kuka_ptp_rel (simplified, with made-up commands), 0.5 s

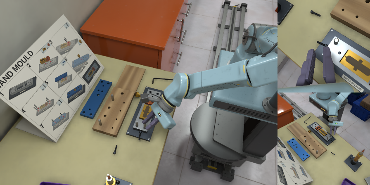R joints -97 56 -59 122 128 45 63, 402 449 815, 52 51 -69, 70 -71 -1, 16. Torso joints 429. Camera 290 852 1520, 21 -58 -79, -95 -32 -1

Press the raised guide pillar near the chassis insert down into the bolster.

PTP_REL {A1 0.03, A2 0.31, A3 0.15, A4 0.10, A5 0.46, A6 0.28, A7 -0.38}
